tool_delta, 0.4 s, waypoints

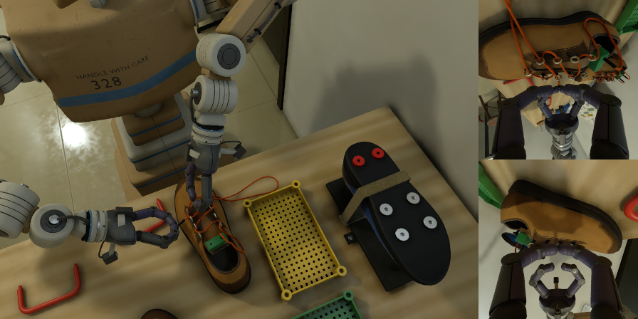R -168 697 223, 81 56 17, -45 42 78, 0, tips 0 -8 130, 0 8 131. L -130 671 261, -25 77 -59, 44 -46 -77, 13, tips 0 15 130, 0 -15 131. Base. Camera 794, -5 88 48, 100 5 0

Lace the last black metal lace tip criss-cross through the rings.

R478501466505515495500t500513491i500480486 L459499478498490502499t500500500i500500500 B500500500
